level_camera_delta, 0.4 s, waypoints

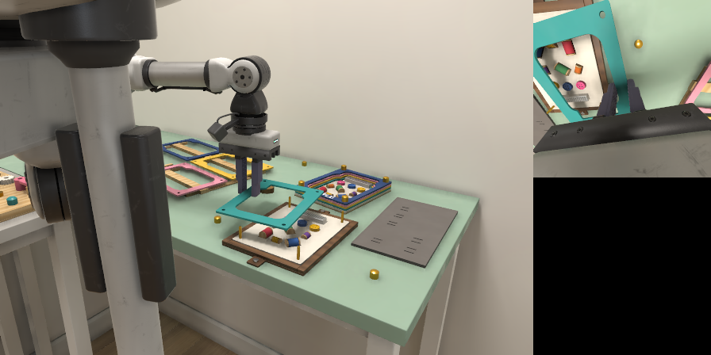R -32 309 772, -1 100 0, -90 -1 44, 20. Base. Camera 371, 0 35 94, 100 -1 0

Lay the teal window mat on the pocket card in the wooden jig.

R543503465500516499492 B500500500
